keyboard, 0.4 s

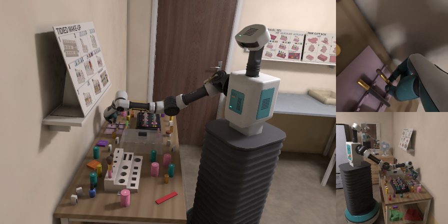R -313 702 1425, 17 88 43, -98 21 -4, 0, tips 15 38 125, 16 57 126, 6 44 67, -10 41 59, -21 41 53. Base. Camera 751, 3 39 92, 100 -8 0

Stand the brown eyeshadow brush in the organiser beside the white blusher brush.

> d5 r27 s21 k4
